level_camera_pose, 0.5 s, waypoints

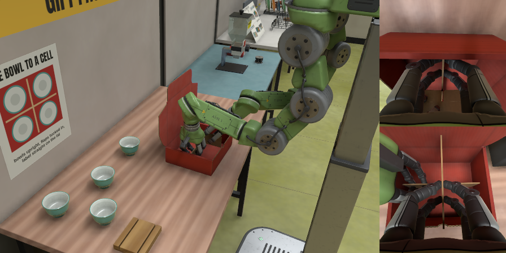R 95 735 1167, -54 79 29, 43 -4 90, 0, tips 18 -6 146, 18 6 146, -18 6 146, -18 -6 146. L 38 788 1116, 7 97 21, -91 -2 42, 0, tips 18 7 146, 18 -6 146, -18 -6 146, -18 7 146. Base. Camera 830, 1 51 86, 100 -3 0
R524684542446579529543496590000t500500500i500500500m500500500r500500500 L509697529507597521409498542000t500500500i500500500m500500500r500500500 B500500500

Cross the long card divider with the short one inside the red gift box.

R524691541446579529543496590001t500518490i500473484m500473484r500526485 Lt500482490i500526484m500527484r500473484
